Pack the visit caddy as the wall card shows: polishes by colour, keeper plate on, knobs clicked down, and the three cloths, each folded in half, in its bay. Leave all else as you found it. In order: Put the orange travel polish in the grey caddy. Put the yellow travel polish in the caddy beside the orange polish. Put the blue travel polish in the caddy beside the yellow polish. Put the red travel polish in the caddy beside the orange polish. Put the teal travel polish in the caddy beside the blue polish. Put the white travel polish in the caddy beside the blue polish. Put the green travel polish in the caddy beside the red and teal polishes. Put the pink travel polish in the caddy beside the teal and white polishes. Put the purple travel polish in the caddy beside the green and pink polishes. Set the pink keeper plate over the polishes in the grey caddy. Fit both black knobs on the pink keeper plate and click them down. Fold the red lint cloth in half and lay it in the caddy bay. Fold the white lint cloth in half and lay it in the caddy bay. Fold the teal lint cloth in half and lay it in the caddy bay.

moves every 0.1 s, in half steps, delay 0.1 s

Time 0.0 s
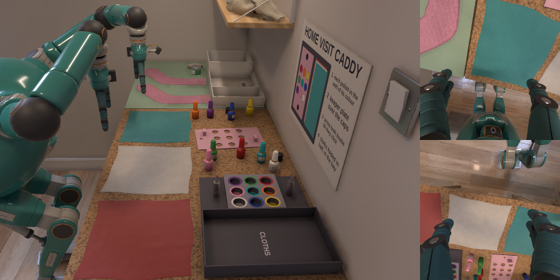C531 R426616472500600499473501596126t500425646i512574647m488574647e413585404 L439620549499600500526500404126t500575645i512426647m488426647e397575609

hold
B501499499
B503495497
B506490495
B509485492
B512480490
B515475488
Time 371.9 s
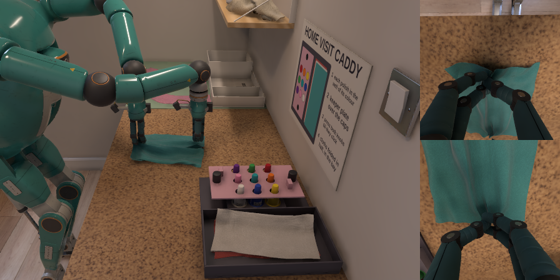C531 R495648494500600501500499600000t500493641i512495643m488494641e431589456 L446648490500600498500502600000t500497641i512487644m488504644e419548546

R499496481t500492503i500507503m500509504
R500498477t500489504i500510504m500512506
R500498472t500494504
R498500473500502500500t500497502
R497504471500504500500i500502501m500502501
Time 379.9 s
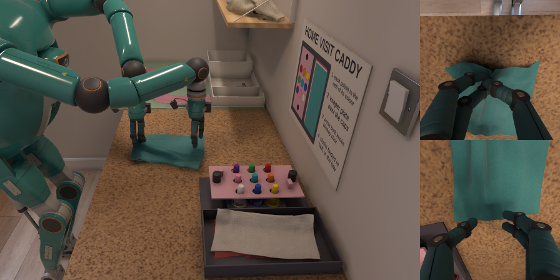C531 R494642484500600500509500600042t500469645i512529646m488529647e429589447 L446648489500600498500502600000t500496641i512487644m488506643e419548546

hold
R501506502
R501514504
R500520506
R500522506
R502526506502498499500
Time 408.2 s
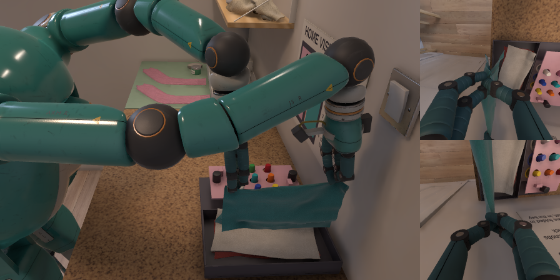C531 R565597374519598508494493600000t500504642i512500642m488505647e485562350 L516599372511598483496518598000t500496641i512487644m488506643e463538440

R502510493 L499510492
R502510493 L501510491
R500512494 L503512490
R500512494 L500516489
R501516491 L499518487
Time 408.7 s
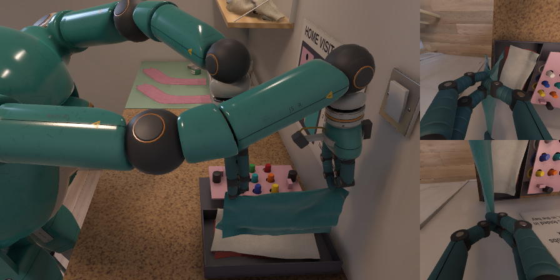C531 R565599372519598508494493600000t500504642i512500642m488505647e484564349 L517602370511598483496518598000t500496641i512487644m488506643e462542437

R501518491 L499518487
R501518491 L500518489
R502518493 L501518491
R500518494 L501522491
R500520494 L501522491
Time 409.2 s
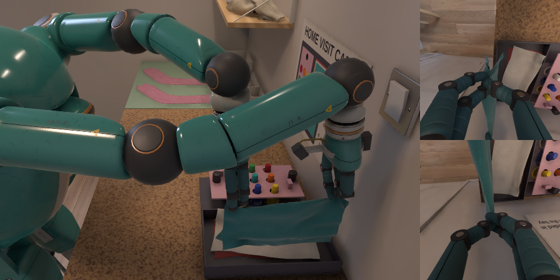C531 R565605370519598508494493600000t500504642i512500642m488505647e484567347 L517608367511598483496518598000t500496641i512487644m488506643e461547433

R500522496 L500522494
R501522497 L501522497
R500522500 L500524500
R500522500 L499524498
R500522500 L501524497
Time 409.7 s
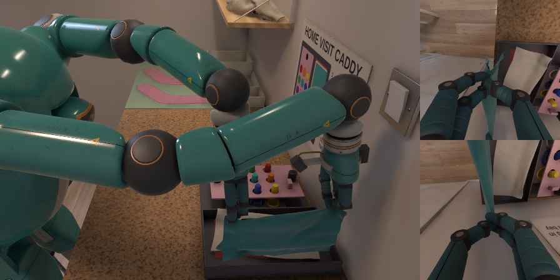C531 R565610369519598508494493600000t500504642i512500642m488505647e484571346 L517613366511598483496518598000t500496641i512487644m488506643e461551432

R500522500 L501524497
R500522500 L500524500
R500520500 L500522500
R500520500 L502522499
R499522498 L500522500
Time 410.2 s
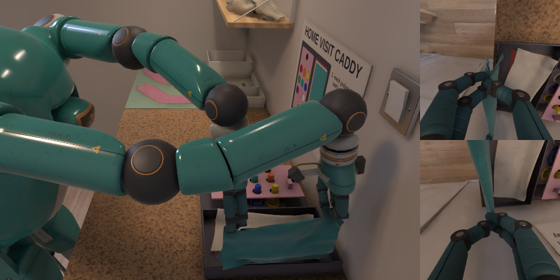C531 R565616369519598509494493600000t500504642i512500642m488505647e483574345 L517620365511598483496518598000t500496641i512487644m488506643e461555431

R501520497 L500520500
R502516499 L500518500
R501516502 L499516498
R498516501 L499516498
R500512500 L500514500
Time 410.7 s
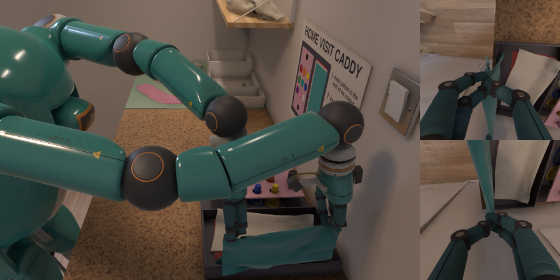C531 R565621369519598509494493600000t500504642i512500642m488505647e483576345 L517625365511598483496518598000t500496641i512487644m488506643e461558431

R500510500 L500510500
R500506500 L501506502
hold
hold
hold
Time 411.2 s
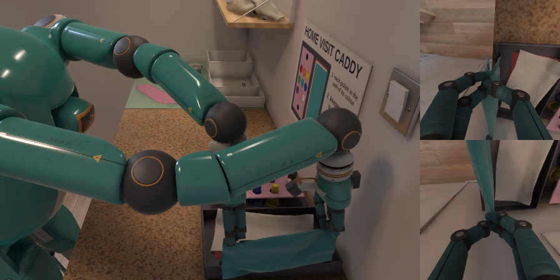C531 R565622369519598509494493600000t500504642i512500642m488505647e483577345 L517627365511598483496518598000t500496641i512487644m488506643e461559431

hold
hold
R501498502
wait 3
R501504502 L501502502
R500506504 L500506504
R500510506 L500510506
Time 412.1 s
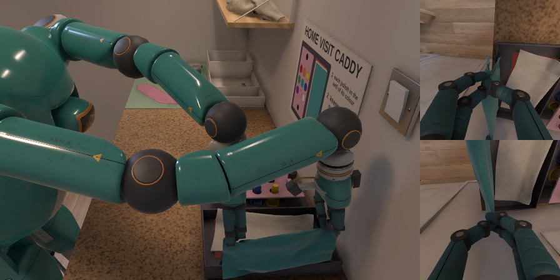C531 R565623370519598509494493600000t500504642i512500642m488505647e483577345 L517627366511598483496518598000t500496641i512487644m488506643e462558432

R500512506 L499510509
R498514507 L500512511
R499514509 L501512513
R501516513 L498514511
R499518513 L499514513
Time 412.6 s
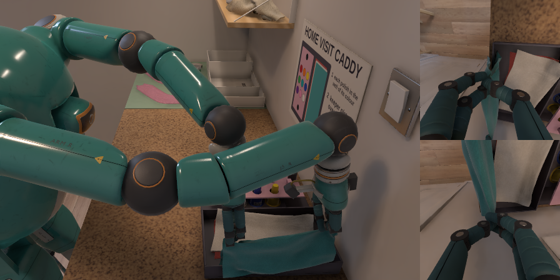C531 R565626372519598509494492600000t500504642i512500642m488505647e483579347 L517630369511598483496518598000t500496641i512487644m488506643e465556436

R499518513 L499514515
R499516513 L499514515
R499516515 L500514517
R499516515 L498514518
R499516515 L498514518
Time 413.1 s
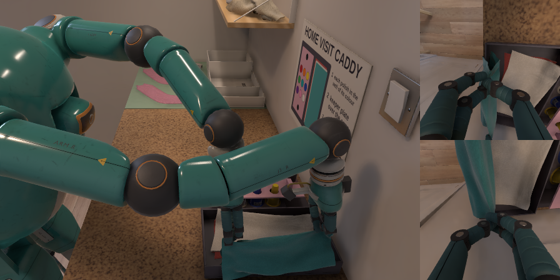C531 R565631376519598509494492600000t500504642i512500642m488505647e483582349 L516634373511598483496518598000t500496641i512487644m488506643e467554441

R500514517 L499514515
R500514517 L500512517
R499514515 L498512518
R498512516 L499510515
R498512516 L499510515
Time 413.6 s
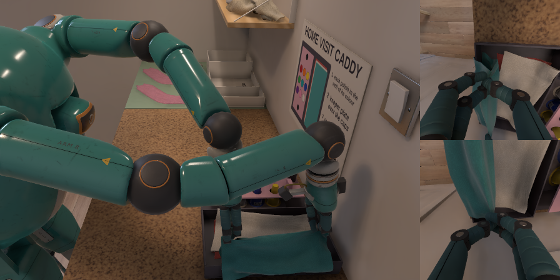C531 R564634380519598509494492600000t500504642i512500642m488505647e483583351 L516637377511598483496518598000t500496641i512487644m488506643e469553444

R499510513 L499508513
R500510511 L501508513
R500506511 L502506510
R499506509 L499504509
hold
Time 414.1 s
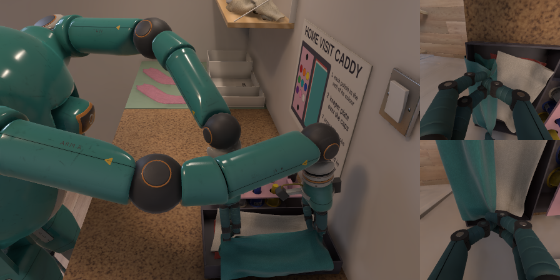C531 R564637383519598509494492600000t500504642i512500642m488505647e483584353 L516639380511598483496518598000t500496641i512487644m488506643e470552447

R501502502
hold
hold
hold
R501500502 L499502503
R500502504 L500504504
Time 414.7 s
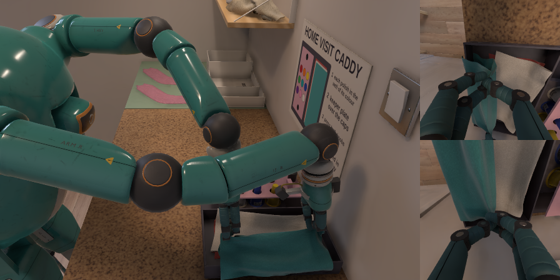C531 R564637384519598509494492600000t500504642i512500642m488505647e483584354 L516640381511598483496518598000t500496641i512487644m488506643e470552447

R499504509 L500504506
R499506509 L501504508
R499504509 L499504509
R500504511 L499504509
R499506513 L500504511
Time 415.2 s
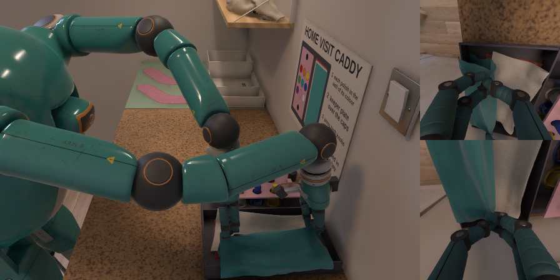C531 R564638387519598509494492600000t500504642i512500642m488505647e483585355 L516641383511598483496518598000t500496641i512487644m488506643e471551449

R499508513 L500504511
R499508513 L500506511
R501506513 L500506511
R501504513 L501506513
R499506513 L500504511
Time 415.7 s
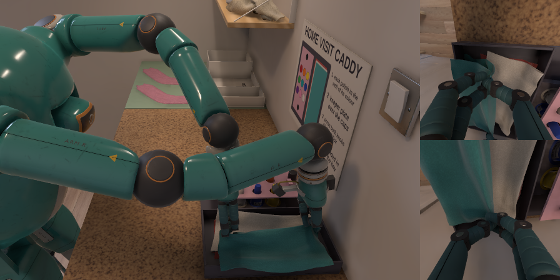C531 R564640390519598509494492600000t500504642i512500642m488505647e483585358 L516642386511598483496518598000t500496641i512487644m488506643e472550451

R499506513 L497504510
R500506511 L497504510
R502504510 L502504510
R499504509 L501504508
R499504509 L500504506
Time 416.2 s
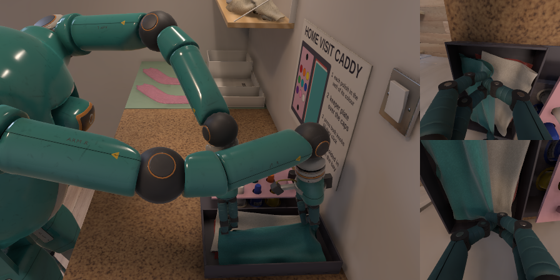C531 R564642393519598509494492600000t500504642i512500642m488505647e483586360 L515643389511598483496518598000t500496641i512487644m488506643e473550453

R500504506 L500502504
hold
hold
L500500500
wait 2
R498504501 L499502503
R499506503 L500504504
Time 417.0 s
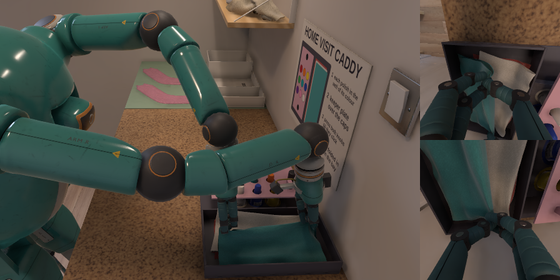C531 R564642394519598509494492600000t500504642i512500642m488505647e483586361 L515644389511598483496518598000t500496641i512487644m488506643e473549454

R500508504 L500508504
R500508506 L500510504
R500510504 L500510504
R501510502 L500510504
R501510502 L500510504
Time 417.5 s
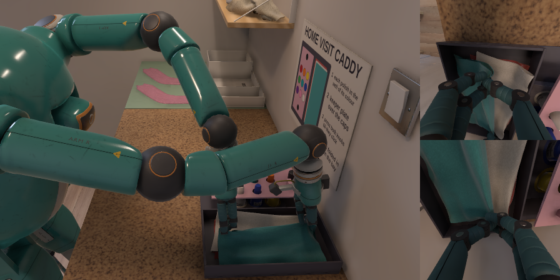C531 R563644395519598509494492600000t500504642i512500642m488505647e483587362 L515646391511598483496518598000t500496641i512487644m488506643e473550454

R500512504 L500510504
R500512504 L500510504
R499510503 L500510504
R501508502 L499508503
R501508502 L501506502
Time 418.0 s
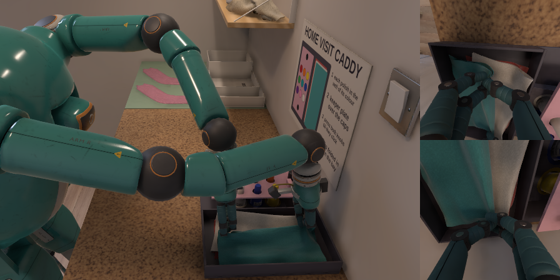C531 R563647395519598509494492600000t500504642i512500642m488505647e483588363 L515648392511598483496518598000t500496641i512487644m488506643e473552455

L501504502
hold
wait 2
R500500500t500514490i500493496m500481489 L499500503t500488491i500511496m500509494
R499500503t500495499i500507501m500498496 L500500504t500506500i500502500m500491501
Rt500478503i500518504m500513499 L500500506t500523504i500494502m500480502
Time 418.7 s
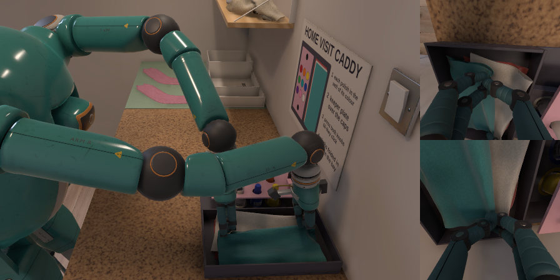C531 R563648396519598509494492600000t500503641i512502642m488505647e483588364 L515649392511598483496518598000t500497641i512488644m488506642e474552455

Rt500474504i500519504m500517500 Lt500526505i500491503m500473504
Rt500475506m500517502 Lt500525506i500491503m500476505
Rt500488502m500509501 L501500502t500517504i500495501m500479505
Lt500505501
Rm500501500
